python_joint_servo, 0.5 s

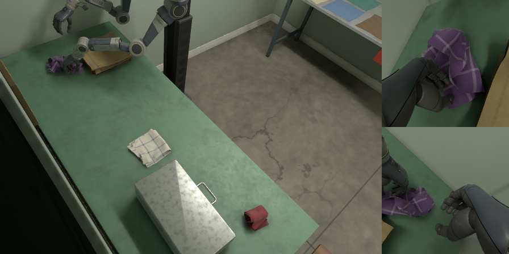R joints 35 20 -18 105 26 -78 -21, 528 -280 973, 21 3 -98, 96 17 21, 30, tips 15 24 125, 21 69 125, 4 69 126, -13 70 122, -28 72 109. L joints -17 49 -36 40 28 -48 -3, 585 -121 816, -3 2 -100, -75 66 4, 20, tips 15 -31 124, 21 -66 125, 4 -66 125, -12 -64 121, -28 -66 109. Torso joints 636. Base. Camera 938 1250 2041, -44 -40 -80, -77 63 10
right.servo_j([0.617, 0.347, -0.314, 1.837, 0.448, -1.361, -0.358])
right.gripper.move(0.030)
right.move_thumb(0.015, 0.024, 0.125)
right.move_index(0.021, 0.069, 0.125)
right.move_middle(0.004, 0.069, 0.126)
right.move_ring(-0.013, 0.070, 0.122)
right.move_little(-0.028, 0.072, 0.109)
left.servo_j([-0.296, 0.847, -0.630, 0.696, 0.493, -0.842, -0.051])
left.gripper.move(0.020)
left.move_thumb(0.015, -0.031, 0.124)
left.move_index(0.021, -0.066, 0.125)
left.move_middle(0.004, -0.066, 0.125)
left.move_ring(-0.012, -0.064, 0.121)
left.move_little(-0.028, -0.066, 0.109)
torso.move(0.636)
base.move(0.000, 0.000, 0.000)

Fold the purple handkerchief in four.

right.servo_j([0.617, 0.348, -0.314, 1.836, 0.448, -1.361, -0.357])
right.move_little(-0.027, 0.072, 0.109)
left.servo_j([-0.296, 0.837, -0.635, 0.695, 0.482, -0.834, -0.047])
left.gripper.move(0.006)
left.move_thumb(0.016, -0.041, 0.122)
left.move_index(0.021, -0.058, 0.124)
left.move_middle(0.004, -0.061, 0.125)
left.move_ring(-0.012, -0.058, 0.121)
left.move_little(-0.028, -0.060, 0.109)
